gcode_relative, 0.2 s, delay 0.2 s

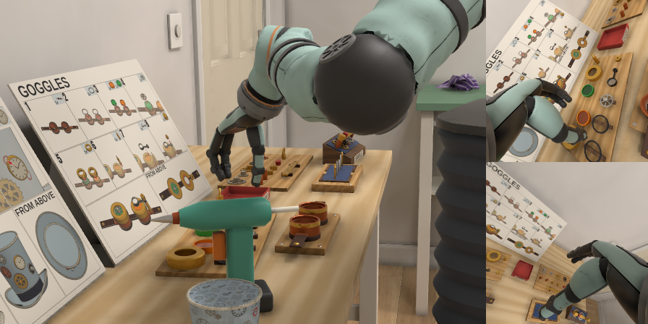R 405 2 407, 0 0 -100, 100 0 0, 81, tips 13 -10 103, 18 89 104, 3 90 105. L 386 268 125, 1 0 -100, -99 12 -1, 48, tips 13 -9 105, 20 -70 105, 6 -70 105. Camera -214 1082 374, 57 -79 -22, -81 -58 -3

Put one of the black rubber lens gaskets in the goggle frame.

T2 G91 G1 X1.8 Y-2.1 Z-33.0 A0.1 B0.0 C-6.9 S48.2
